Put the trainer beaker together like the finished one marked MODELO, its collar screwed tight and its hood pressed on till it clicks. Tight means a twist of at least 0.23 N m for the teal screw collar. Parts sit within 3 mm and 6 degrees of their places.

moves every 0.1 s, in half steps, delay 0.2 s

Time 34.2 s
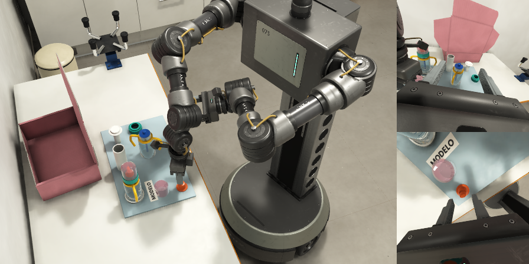C549 R478827481500600501513499599042e473727535 L477789522402517493493500600078e537756462

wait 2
R500520500
R501540498498498499500
R501554498e499548496
R498554499e499550497
R500548500
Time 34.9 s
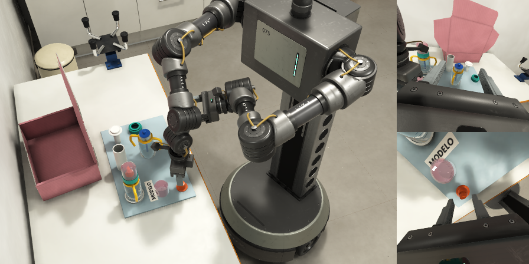C549 R478830480500600500512500599042e473730535 L477789522402517493493500600078e537756462

R500540500
R502526501e499530497
Re495524503
R500502500
hold
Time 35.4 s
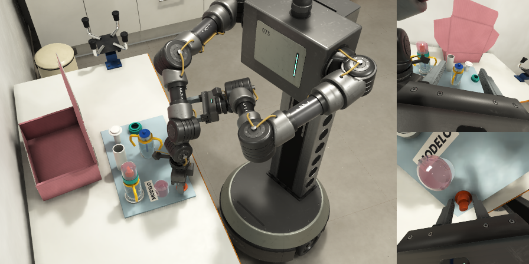C549 R478841480500600500512500599042e474740534 L477789522402517493493500600078e537756462

hold
R500500500499500502484
R500500500
hold
hold
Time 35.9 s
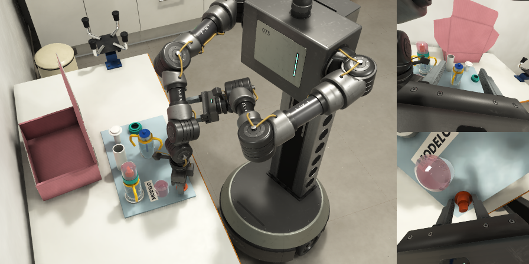C549 R478841480500600500512500599042e473742534 L477789522402517493493500600078e537756462

hold
hold
R496474505500494500500
R489448515500484500500
R472424533500464500500
R458418551503444499500
